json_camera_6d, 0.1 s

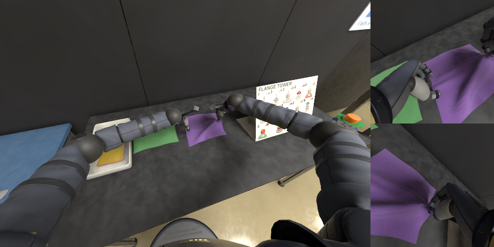R 209 -31 764, 9 70 71, -19 -69 70, 0, tips 15 39 123, 17 53 124, 6 45 62, -10 43 56, -22 41 51. L 15 15 731, 37 62 69, 18 68 -71, 27, tips 15 -17 125, 15 -76 126, 6 -43 74, -10 -41 66, -21 -39 59. Base. Head -8 46. Camera 581, 0 -69 -72
{"right": {"position": [0.209, -0.031, 0.764], "rotation": [-0.978, 0.196, -0.066, -0.186, -0.691, 0.699], "gripper": 0.000, "thumb": [0.015, 0.039, 0.123], "index": [0.017, 0.053, 0.124], "middle": [0.006, 0.045, 0.062], "ring": [-0.010, 0.043, 0.056], "little": [-0.022, 0.041, 0.051]}, "left": {"position": [0.015, 0.015, 0.731], "rotation": [0.910, -0.391, -0.140, 0.184, 0.682, -0.708], "gripper": 0.027, "thumb": [0.015, -0.017, 0.125], "index": [0.015, -0.076, 0.126], "middle": [0.006, -0.043, 0.074], "ring": [-0.010, -0.041, 0.066], "little": [-0.021, -0.039, 0.059]}, "base": [0.000, 0.000, 0.000], "head": [-0.141, 0.802]}

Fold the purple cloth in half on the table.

{"right": {"position": [0.208, -0.031, 0.764], "rotation": [-0.978, 0.196, -0.067, -0.186, -0.691, 0.699], "gripper": 0.000, "thumb": [0.016, 0.052, 0.118], "index": [0.018, 0.042, 0.119], "middle": [0.006, 0.045, 0.062], "ring": [-0.010, 0.043, 0.056], "little": [-0.022, 0.041, 0.051]}, "left": {"position": [0.015, 0.013, 0.732], "rotation": [0.909, -0.392, -0.140, 0.186, 0.685, -0.705], "gripper": 0.027, "thumb": [0.015, -0.017, 0.125], "index": [0.016, -0.076, 0.126], "middle": [0.006, -0.043, 0.074], "ring": [-0.010, -0.041, 0.066], "little": [-0.021, -0.039, 0.059]}, "base": [0.000, 0.000, 0.000], "head": [-0.140, 0.802]}
